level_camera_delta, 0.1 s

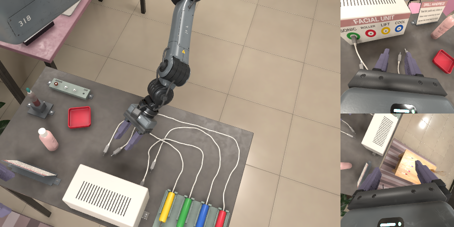R -378 808 216, 45 87 -20, 25 -34 -91, 94. L -137 1044 453, -58 60 -55, -69 0 73, 44. Base. Camera 1833, 1 88 47, 100 -2 0

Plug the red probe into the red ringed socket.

R500500500 L494499508501505500500
